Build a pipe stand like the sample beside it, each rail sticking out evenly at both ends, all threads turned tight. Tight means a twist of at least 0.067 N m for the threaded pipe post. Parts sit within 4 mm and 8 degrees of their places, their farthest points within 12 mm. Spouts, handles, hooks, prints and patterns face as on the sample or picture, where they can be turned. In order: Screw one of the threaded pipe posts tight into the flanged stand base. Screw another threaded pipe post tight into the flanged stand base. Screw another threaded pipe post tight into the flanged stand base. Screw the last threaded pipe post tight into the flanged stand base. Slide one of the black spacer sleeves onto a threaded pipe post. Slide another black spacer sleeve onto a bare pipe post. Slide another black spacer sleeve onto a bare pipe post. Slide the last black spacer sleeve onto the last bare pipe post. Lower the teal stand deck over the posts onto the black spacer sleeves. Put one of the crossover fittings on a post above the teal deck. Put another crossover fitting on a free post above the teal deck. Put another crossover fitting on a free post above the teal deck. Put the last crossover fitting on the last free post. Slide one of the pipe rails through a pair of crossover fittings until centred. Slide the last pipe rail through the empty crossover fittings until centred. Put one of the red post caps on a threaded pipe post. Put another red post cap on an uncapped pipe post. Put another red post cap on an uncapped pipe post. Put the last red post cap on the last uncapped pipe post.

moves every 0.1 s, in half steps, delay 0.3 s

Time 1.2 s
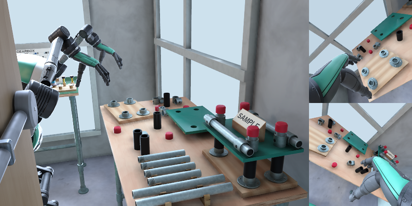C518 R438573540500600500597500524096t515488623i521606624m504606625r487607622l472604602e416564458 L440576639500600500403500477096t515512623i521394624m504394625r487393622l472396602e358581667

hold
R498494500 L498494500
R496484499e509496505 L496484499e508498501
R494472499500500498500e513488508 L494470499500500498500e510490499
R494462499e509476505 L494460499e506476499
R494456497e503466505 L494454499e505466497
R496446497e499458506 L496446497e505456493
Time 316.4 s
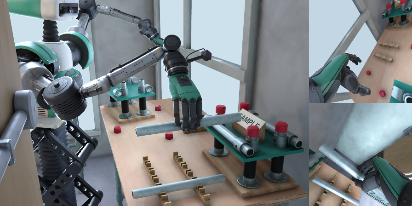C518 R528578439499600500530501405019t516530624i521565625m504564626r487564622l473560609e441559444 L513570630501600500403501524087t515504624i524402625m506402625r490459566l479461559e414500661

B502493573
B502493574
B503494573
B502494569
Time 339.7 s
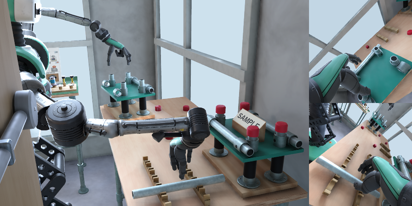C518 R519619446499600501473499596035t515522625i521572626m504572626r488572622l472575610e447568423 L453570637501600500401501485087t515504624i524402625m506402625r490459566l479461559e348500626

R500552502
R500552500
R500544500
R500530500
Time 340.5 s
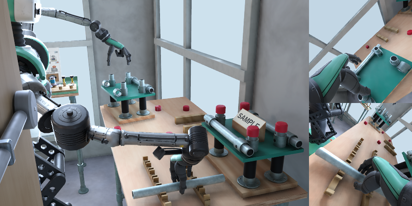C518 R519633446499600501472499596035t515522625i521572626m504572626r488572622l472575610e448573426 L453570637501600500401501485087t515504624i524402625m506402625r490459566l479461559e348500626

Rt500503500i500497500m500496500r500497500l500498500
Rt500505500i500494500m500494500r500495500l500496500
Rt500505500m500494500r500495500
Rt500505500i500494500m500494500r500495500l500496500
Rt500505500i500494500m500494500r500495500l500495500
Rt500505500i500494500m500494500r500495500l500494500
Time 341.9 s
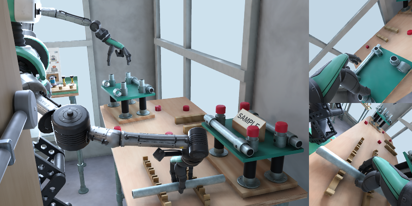C518 R519633446499600500472499596018t516530624i521563625m504564625r487565622l472562609e448573426 L453570637501600500401501485087t515504624i524402625m506402625r490459566l479461559e348500626

hold
R502496500
hold
R500496498
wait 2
R500468500
R500438500
R498410502500502498500
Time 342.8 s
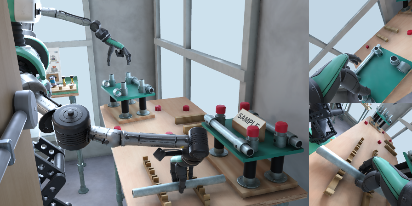C518 R519633446499600501472499596018t516530624i521563625m504564625r487565622l472562610e449573426 L453570637501600500401501485087t515504624i524402625m506402625r490459566l479461559e348500626

R497392506t500525491i500485495r500496499l500499500
R495384509500502500500
R493390517500506500500e496464483
R484420540500514500500e482476473
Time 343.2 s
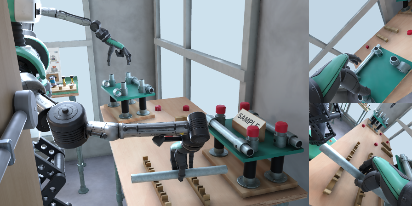C518 R519620446500600500473500596018t517531624i521564625m504563625r487563622l473560609e447570423 L453570637501600500401501485087t515504624i524402625m506402625r490459566l479461559e348500626

R472450569500524500500e469490465
R463480590500530502500e463498464
R459492601502534500500e464494467
R458500605502536500500t499525491r501496499
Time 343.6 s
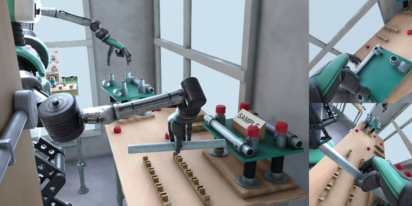C518 R516600454500600499483501598018t517530624i521564625m504563625r487563622l473560609e443564417 L453570637501600500401501485087t515504624i524402625m506402625r490459566l479461559e348500626

R458500607502536500500
R458500607502536500500
R458500605502536500500
R458500605502536498500
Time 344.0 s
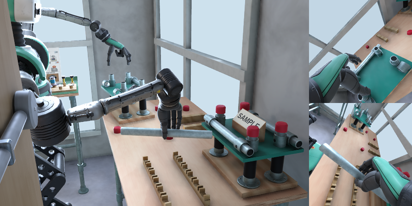C518 R508599473500600499505501600018t517530624i521564625m504563625r487563622l473560609e438563412 L453570637501600500401501485087t515504624i524402625m506402625r490459566l479461559e348500626

R458498605502536498500t498525490
R458498605502536498500
R458498605502536500500e535516535
R458498605502536500500e542522547
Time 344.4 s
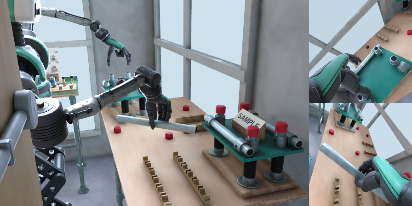C518 R499600495500600499530501595018t517530624i521564625m504563625r488563622l473560609e437564411 L453570637501600500401501485087t515504624i524402625m506402625r490459566l479461559e348500626

R459498603502536500500
R459498603502536500500
R458498605500538500500
R458498605500538500500t498524491r500495498l501499499
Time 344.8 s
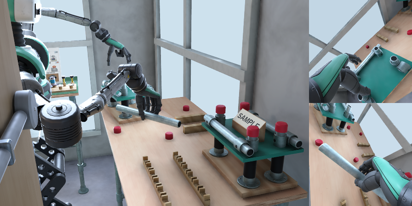C518 R491600517500600499554501584018t516531624i521564625m504563625r488563622l473560609e444568419 L453570637501600500401501485087t515504624i524402625m506402625r490459566l479461559e348500626

R458498605500536498500
R459498603500536498500
R461498601500534500500e529508623
R465498586502530500500e517502608
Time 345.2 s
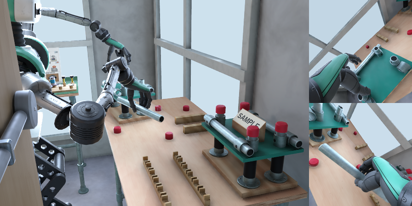C518 R482600539499600499575501567018t516530624i521564625m504563625r487563622l473559609e455575438 L453570637501600500401501485087t515504624i524402625m506402625r490459566l479461559e348500626

R472498567502524500500e508500584
R485498536t497524491l499500500
R494498511500504500500
hold
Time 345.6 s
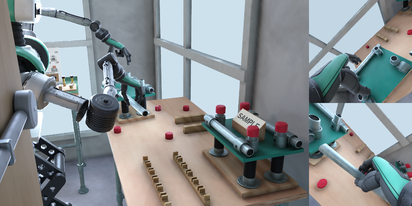C518 R474600559500600499588501547018t516530624i521564625m504563625r487563622l474559609e461577463 L453570637501600500401501485087t515504624i524402625m506402625r490459566l479461559e348500626

hold
hold
hold
R498498500
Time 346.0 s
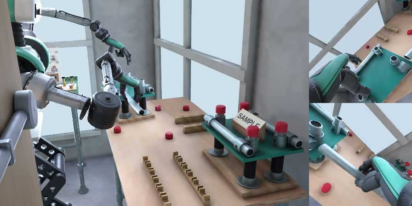C518 R473600562500600499590501544018t516530624i521564625m504563625r487563622l473560609e461577470 L453570637501600500401501485087t515504624i524402625m506402625r490459566l479461559e348500626

R498500500
hold
hold
hold
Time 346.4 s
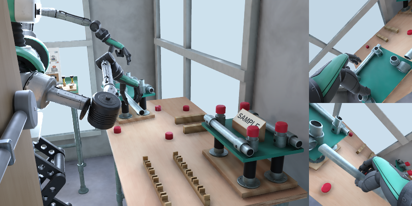C518 R473601562500600500590501544018t516530624i521564625m504563625r487563622l473560609e461577469 L453570637501600500401501485087t515504624i524402625m506402625r490459566l479461559e348500626

R497500506498498498500
R492504513496494497500
R489506517494494497500
R492506515494494497500
R495502509
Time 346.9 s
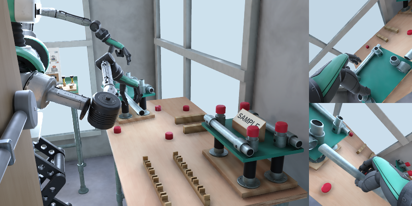C518 R473601563500600499589500545018t516530624i521564625m504563625r487563622l473560609e461578470 L453570637501600500401501485087t515504624i524402625m506402625r490459566l479461559e348500626

hold
hold
hold
R500496502
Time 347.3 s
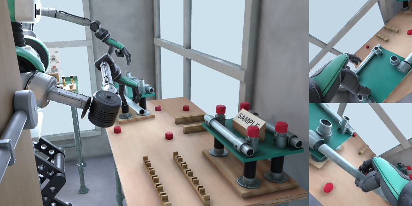C518 R471603565502600496588500548018t516530624i521564625m504563625r487563622l473560609e461577473 L453570637501600500401501485087t515504624i524402625m506402625r490459566l479461559e348500626

R497496504
R495496505
R495496509
R494496513
R492498513
